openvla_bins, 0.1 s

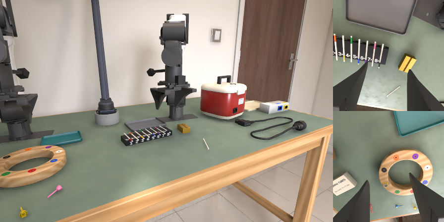R -399 24 504, -3 97 24, 93 -7 37, 75. L 0 -21 714, 0 97 25, 85 -13 50, 75. Camera 276, 0 -96 -27

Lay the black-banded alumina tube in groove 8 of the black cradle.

128 128 128 128 128 128 255 128 128 128 128 128 128 254
